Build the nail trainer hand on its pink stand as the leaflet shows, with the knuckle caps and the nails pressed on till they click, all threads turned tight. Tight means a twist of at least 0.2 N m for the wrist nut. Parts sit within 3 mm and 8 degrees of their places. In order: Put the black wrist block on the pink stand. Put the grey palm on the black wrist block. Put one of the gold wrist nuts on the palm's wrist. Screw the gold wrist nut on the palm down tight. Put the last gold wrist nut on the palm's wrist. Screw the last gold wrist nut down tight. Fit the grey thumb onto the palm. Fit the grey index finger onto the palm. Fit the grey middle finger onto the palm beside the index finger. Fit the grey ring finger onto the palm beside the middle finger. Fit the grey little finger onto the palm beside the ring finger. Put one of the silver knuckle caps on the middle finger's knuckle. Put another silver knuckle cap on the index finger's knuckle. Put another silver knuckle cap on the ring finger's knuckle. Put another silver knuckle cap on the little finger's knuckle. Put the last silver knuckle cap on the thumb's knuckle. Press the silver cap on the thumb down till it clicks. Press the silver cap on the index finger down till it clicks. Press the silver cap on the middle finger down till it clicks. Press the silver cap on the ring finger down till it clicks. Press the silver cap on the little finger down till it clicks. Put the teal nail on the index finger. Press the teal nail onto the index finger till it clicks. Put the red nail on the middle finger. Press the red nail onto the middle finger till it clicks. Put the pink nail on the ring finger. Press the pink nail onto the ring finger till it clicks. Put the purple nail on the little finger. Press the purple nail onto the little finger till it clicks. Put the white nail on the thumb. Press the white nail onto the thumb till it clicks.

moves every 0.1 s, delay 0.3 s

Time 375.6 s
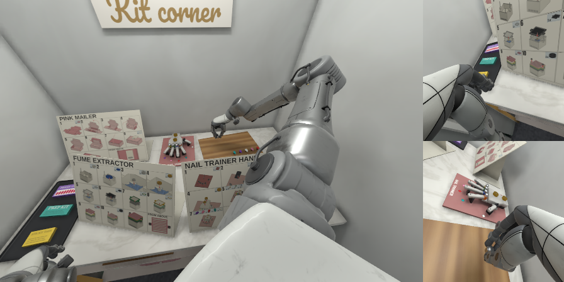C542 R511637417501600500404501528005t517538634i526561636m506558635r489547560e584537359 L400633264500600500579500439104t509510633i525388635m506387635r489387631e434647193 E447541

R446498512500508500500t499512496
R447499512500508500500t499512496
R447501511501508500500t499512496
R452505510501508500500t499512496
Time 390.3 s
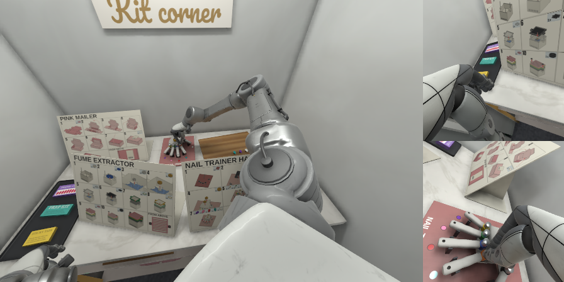C541 R454648414499600500403499525000t517542635i518553635m507548571r489545562e545555376 L400633265500600500579500439104t509510633i525388635m506387635r489387631e434647194 E447541

R490491495t501509497
R483493492t501510497i502491497m500500499
R486499493t501511496i502490496r500500499
R494505496t501512496i502488496m500500498r500501498
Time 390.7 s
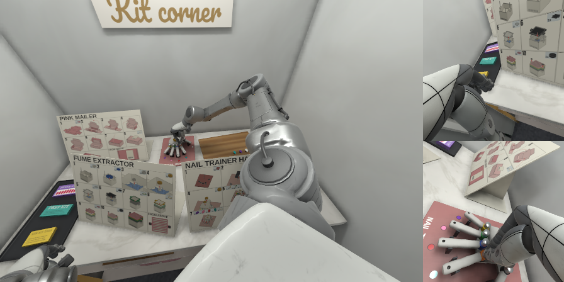C542 R454647413500600500403500525000t517542635i518554635m507548573r489545564e545553375 L400633264500600500579500439104t509510633i525388635m506387635r489387631e435647193 E447541

R500508499t501513495i501487495m500501497
R501507499t501513495i502487495r500501498
R501507499t501513495m500501498r500501498
Rt501513495
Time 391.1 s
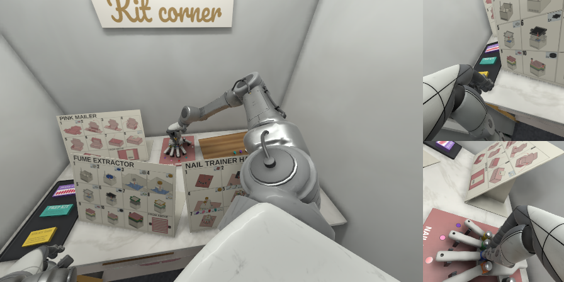C542 R449647411500600500403500525000t517543634i519554635m507548571r489545563e541553376 L400633264500600500579500439104t509510633i525388635m506387635r489387631e435647193 E447541

R501507499t501513496m500500499
Rt501513496
Rt501513496
Rt501513496
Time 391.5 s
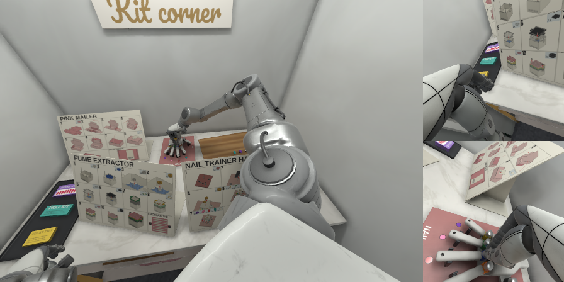C541 R448648412499600500403499525000t517543634i519554635m507549569r489547561e540554376 L400633264500600500579500439104t509510633i525388635m506387635r489387631e434647194 E447541

R501506499t501513496
R501499499t501513495
R499493499t501513495
R490491498t501513495
R482492497t501513496
R486500496t501513496
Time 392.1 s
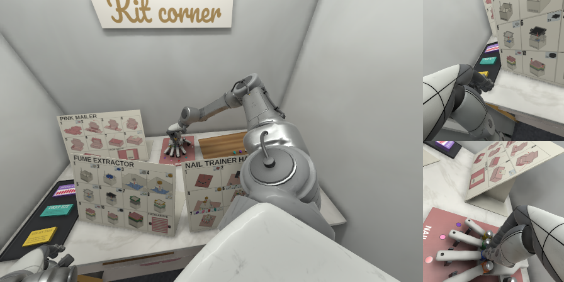C542 R449647412500600500403500525000t517544634i519554635m507549568r489547561e541554376 L400633264500600500579500439104t509510633i525388635m506387635r489387631e435647193 E447541

R494506498t501513496
R500508499t501513495
R501506499t501513495
R501507498t501513495
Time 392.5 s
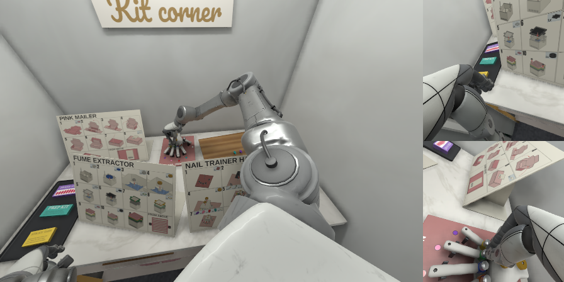C542 R444646411500600500403500525000t517543634i519554635m507549568r489547561e537552376 L400633264500600500579500439104t509510633i525388635m506387635r489387631e435647193 E447541

R501508499t501513495
Rt501514495
Rt501514495
Rt501513496i501489496
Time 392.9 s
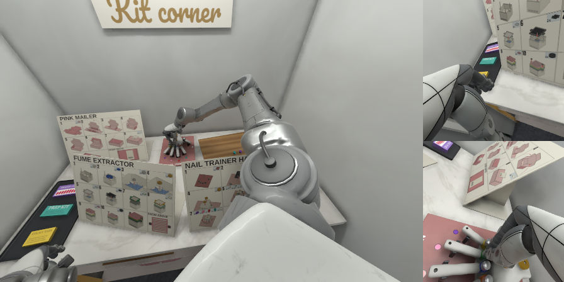C541 R443648412499600500403499525000t517543634i519554635m507549568r489547561e536555376 L400633264500600500579500439104t509510633i525388635m506387635r489387631e434647193 E447541

Rt501514495i501488495
R501506498t501514495
R501499499t501512496i501491496
R500493499t501515495i502488495
R490491499t501514495
R482492499t501514495
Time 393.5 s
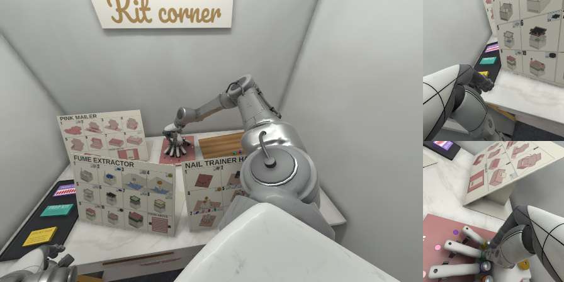C541 R443648412499600500403500525000t517543634i518553635m507549568r489547561e535555376 L400633265500600500579500439104t509510633i525388635m506387635r489387631e434647194 E447541

R485500498t501514495
R494506498t501514495
R500508499t501514495
R501506499t501514495
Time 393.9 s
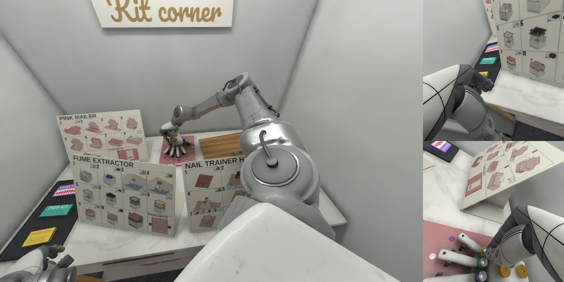C542 R438646411500600500403500525000t517544634i518555635m507549568r489547561e533553376 L400633264500600500579500439104t509510633i525388635m506387635r489387631e435647193 E447541

R501507498t501514495
R501508498t501513495
Rt501513496i502486495
Rt501513496
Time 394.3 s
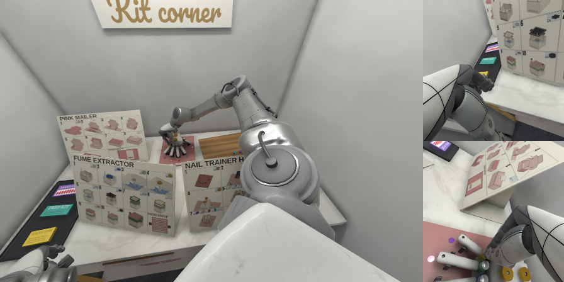C541 R437648412499600500403500525000t517544634i518555635m507549568r489547561e531555376 L400633264500600500579500439104t509510633i525388635m506387635r489387631e434647193 E447541

Rt501513496
Rt501513496i502487495
R501506499t501512496i502489496
R501500498t501512496i502488496
R502493498t501513495i502487495
R504485498500499500500t501512496i502489496
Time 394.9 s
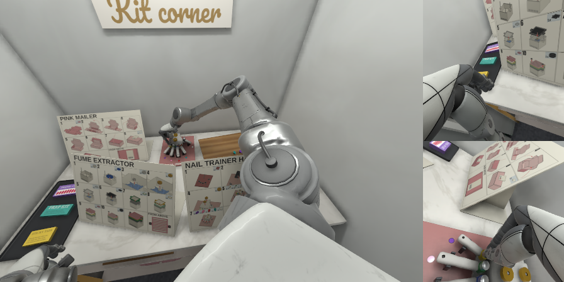C541 R437648412499600500403499525000t517544634i518554635m507549568r489547561e530556377 L400633265500600500579500439104t509510633i525388635m506387635r489387631e434647194 E447541

R509479498t501506499i501496499m500499501r500499501
R522478497500497500500t500503499i500501500m500499504r500498503
R536481496500494500500t499495499i498510501m500500506r500499506
R548486496500492500500t499490499i498516501m500500506r500500507
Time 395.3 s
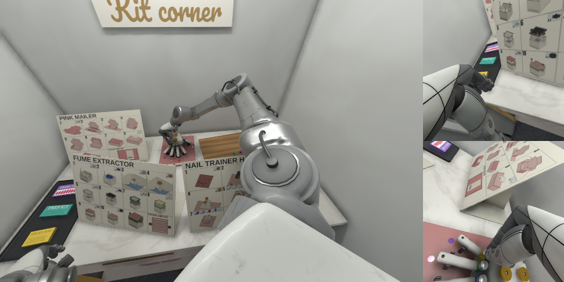C542 R438645411500600500403500525000t517542635i518553635m507549568r489547561e532553375 L400633264500600500579500439104t509510633i525388635m506387635r489387631e435647193 E447541

R554492496500492500500i498516501m500500507r500499506
R556496497500492500500t499493500i499513500m500500506r500498505
R556498496499492500500i500504499m500500502
R556499495499492500500i500500499m500500502
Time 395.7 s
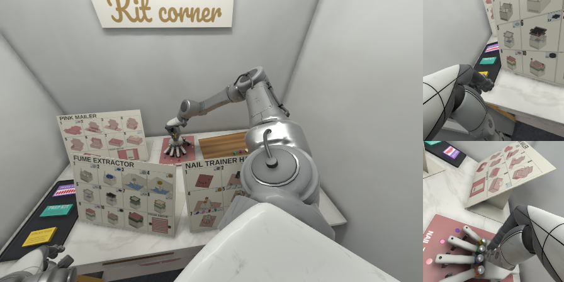C542 R452638411500600500402500518000t517538634i517560637m507548574r489545566e546548375 L401633264500600500579500439104t509510633i525388635m506387635r489387631e435647193 E447541

R556499496499492500500m500499501
R556499496499492500500
R556500496500492500500
R556500496500492500500
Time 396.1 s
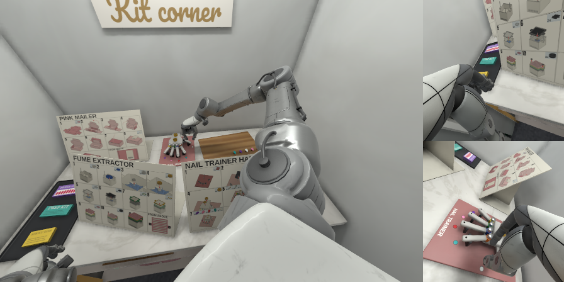C542 R475637409500600500400499506011t515532634i517570636m507548579r489543571e564546370 L400633264500600500579500439104t509510633i525388635m506387635r489387631e435647193 E447541

R556499496500492499500
R555499496500492499500
R555501496499493500500
R555503496499493500500
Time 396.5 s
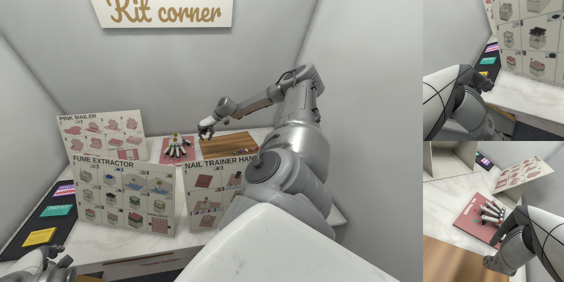C542 R498637408499600500400499495011t515531634i517569635m507547580r489543571e578542363 L400633264500600500579500439104t509510633i525388635m506387635r489387631e434647193 E447541

R554506496500492499500
R549511496500492499500
R541516497500494499500
R526519498500495499500
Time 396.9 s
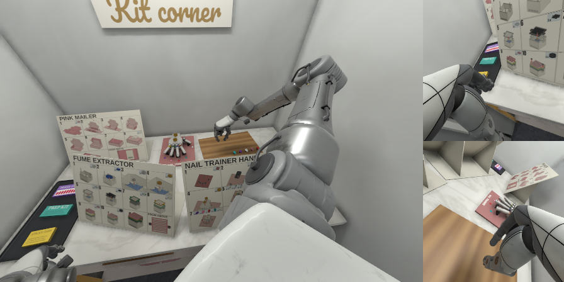C542 R521638407499600500401499484011t515531634i517569635m507547580r489543571e585536358 L400633264500600500579500439104t509510633i525388635m506387635r489387631e434647193 E447541

R513517498
R504510498500498500500
R501503498
hold
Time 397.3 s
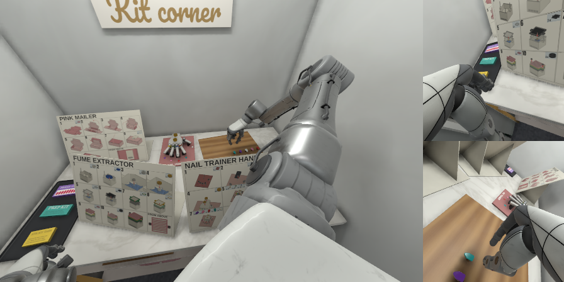C542 R538644406499600500403499474011t515531634i517569635m507547580r489543571e587537357 L400633264500600500579500439104t509510633i525388635m506387635r489387631e434647193 E447541

hold
R501502495500501499500
R502507492
R502512490500501499500
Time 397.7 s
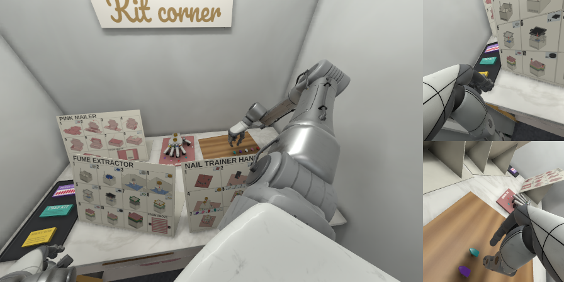C542 R539647406499600500404499472011t515531634i517569635m507547580r489543571e587539357 L400633264500600500579500439104t509510633i525388635m506387635r489387631e434647193 E447541

R501515490500502500500
R500516493
R501516497
R500513499
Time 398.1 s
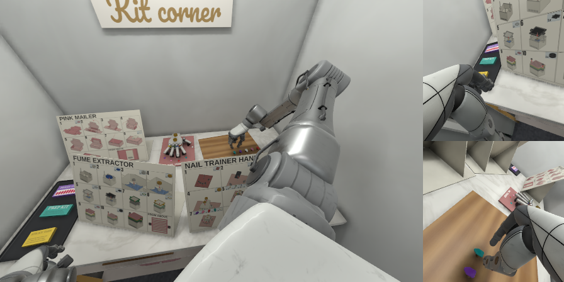C542 R540650404500600500404500474011t515531634i517569635m507547580r489543571e587539357 L400633264500600500579500439104t509510633i525388635m506387635r489387631e434647193 E447541

R500508499
R500503498
R500500498
hold
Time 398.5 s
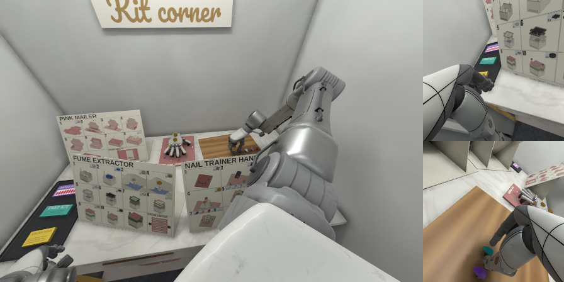C542 R540657402500600499403500475011t515531634i517569635m507547580r489543571e586544358 L400633264500600500579500439104t509510633i525388635m506387635r489387631e434647193 E447541

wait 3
R500499499
hold
hold
R501499499t500503500i500497500
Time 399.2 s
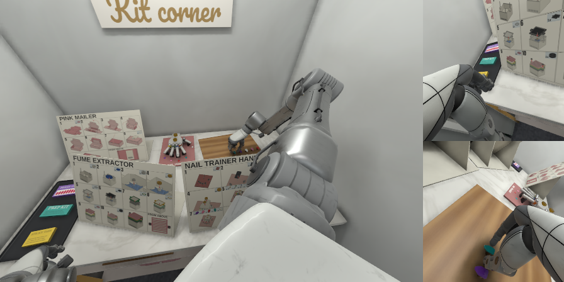C542 R540658402500600500403500475011t515531634i517569635m507547580r489543571e586545359 L400633264500600500579500439104t509510633i525388635m506387635r489387631e434647193 E447541

Rt501504500i500495500
Rt501504500
Rt501504500i501495500
Rt500504500i500499500
hold
Rt501504500
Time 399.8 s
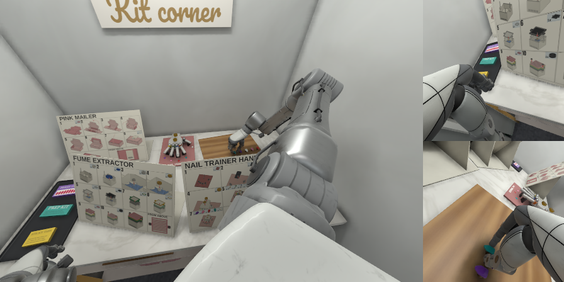C542 R540658403500600500403500475005t516535634i517565636m507547580r489543571e586545359 L400633264500600500579500439104t509510633i525388635m506387635r489387631e434647193 E447541

Rt500502499i501494498
Rt500506498i502489497m500500497r500500498
Rt500509497i502486496r500500497
R500495498t501510497m500500496r500500497
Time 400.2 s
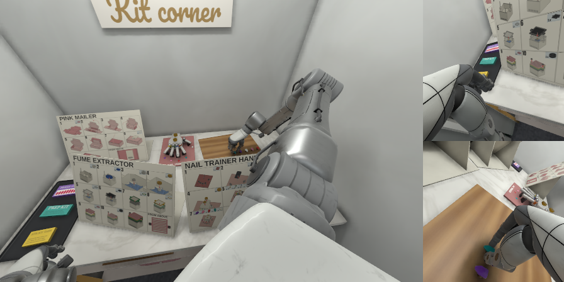C542 R540658403500600500403500475002t516538634i517565636m507547580r489543571e586545359 L400633264500600500579500439104t509510633i525388635m506387635r489387631e434647193 E447541

R500488498t501510497m500500497r500500497
R499478499t501510497i502489496m500500497r500500497
R496467498500499500500t501511496m500500497r500500497
R485462498500497500500t501511496m500500497r500501497
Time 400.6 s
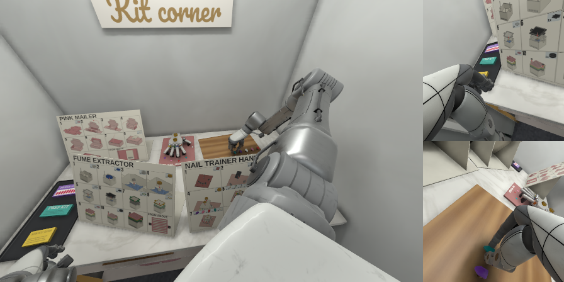C542 R540658402500600500403500475001t516538634i517563636m507547577r489543569e586544359 L400633264500600500579500439104t509510633i525388635m506387635r489387631e434647193 E447541

R470464498500496500500t501511497m500500497r500501497
R458472498500495500500t501511497m500500497r500501497
R451482497500495500500t501511497m500500497r500501497
R447490497500495500500t501511497m500500497
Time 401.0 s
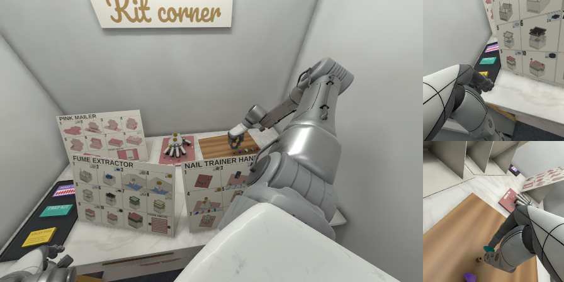C542 R537646402500600500404500473001t516538634i517562635m507547573r489544565e587536357 L400633264500600500579500439104t509510633i525388635m506387635r489387631e434647193 E447541

R446494497500495500500t501511497m500501497r500501498
R446497497499495500500t501511497r500502499e476518517
R446498496500495501500t501511497e472519518
R446498497500495501500t501511497
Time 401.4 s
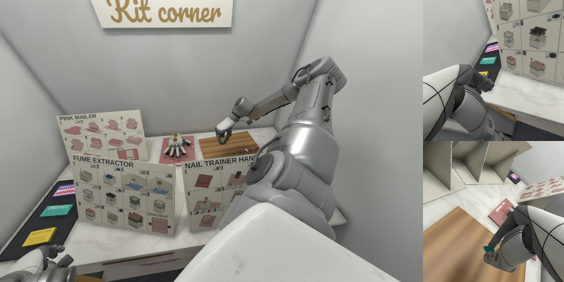C542 R517638402501600500406501466001t516538634i517562635m507548570r489545561e584538359 L400633264500600500579500439104t509510633i525388635m506387635r489387631e434647193 E447541

R446499496500495500500t501511496
R446499497500495500500t501511496
R446501496500495500500t501511496
R450505496501496501500t501511497
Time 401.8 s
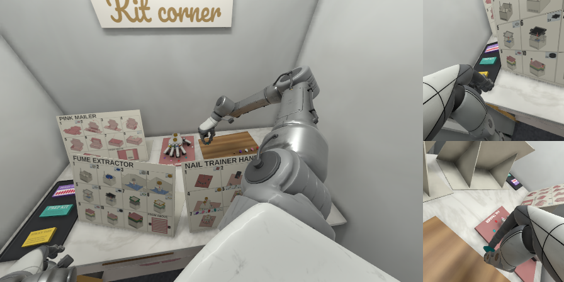C542 R495638401501600500409501460001t516538634i517562635m507549568r489547560e573546366 L400633264500600500579500439104t509510633i525388635m506387635r489387631e434647193 E447541

R456510496501496501500t501511497
R467513497501497500500t501511497
R480514498501497500500t501511497
R491511499t501511497
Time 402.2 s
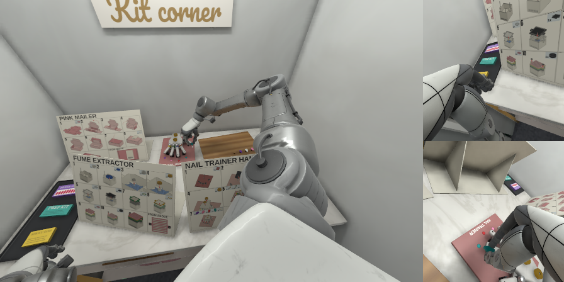C542 R472639400501600499412501453001t516538634i517562635m507549568r489547560e558554372 L400633264500600500579500439104t509510633i525388635m506387635r489387631e435647193 E447541

Rt501511497
Rt501511497
Rt501511497
Rt501511496
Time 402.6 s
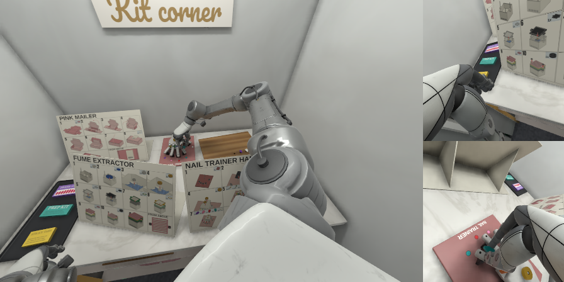C542 R463645400501600500414501449001t516538634i517562635m507549568r489547560e548560374 L400633264500600500579500439104t509510633i525388635m506387635r489387631e435647193 E447541

R501502496500502501500t501511496
R504507491500505501500t501511496
R505509490500506501500t501511497
R503507494t501511497
